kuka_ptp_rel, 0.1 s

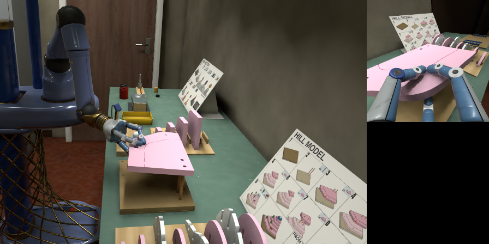R joints 71 48 4 120 -26 -67 127, 385 -514 155, 72 -67 -19, -64 -53 -56, 14, tips 0 -12 144, 10 1 142, -19 13 147. Torso joints 595. Base. Camera 294 -1454 617, 22 90 -36, 98 -20 9

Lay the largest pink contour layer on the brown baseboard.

PTP_REL {A1 -0.07, A2 0.68, A3 0.03, A4 -0.20, A5 0.13, A6 -0.41, A7 -0.28}
GRIP(0.1)
